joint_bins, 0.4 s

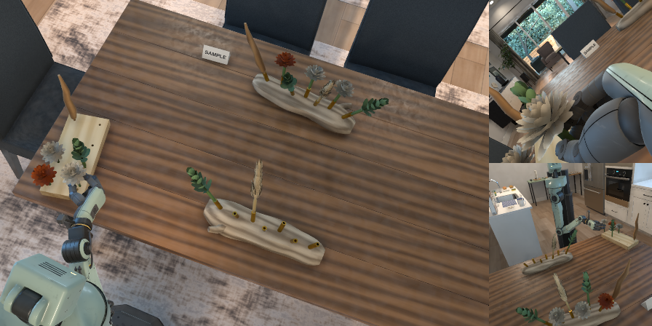R joints -73 -9 137 -27 -53 103, 283 479 136, 1 97 -23, 100 -1 0, 5, tips 19 41 148, 31 65 150, 9 68 150, -13 52 68. Torso joints 439. Camera 146 -364 1746, 35 31 -89, 78 -62 9

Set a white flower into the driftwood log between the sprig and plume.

189 117 133 229 153 44 0 128 128 128 128 128 128 128 128 128 128 128 128 128
